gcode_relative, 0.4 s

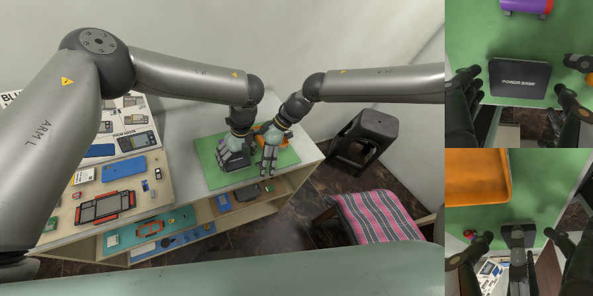R 508 -161 50, -11 49 -87, -97 -23 -1, 79, tips 0 -50 145, 23 101 130, 0 47 147, -23 101 130. L 493 -95 48, -1 1 -100, 24 -97 -2, 113, tips 0 66 145, 23 -65 147, 0 -65 147, -23 -65 147. Base. Camera 128 -9 625, 58 -5 -81, -9 -100 0

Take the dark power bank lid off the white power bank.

T1 G91 G1 X-1.8 Y5.4 Z-11.2 A0.0 B0.0 C0.0 S79.5
T2 G91 G1 X0.0 Y0.1 Z-14.3 A0.0 B0.0 C0.0 S113.8
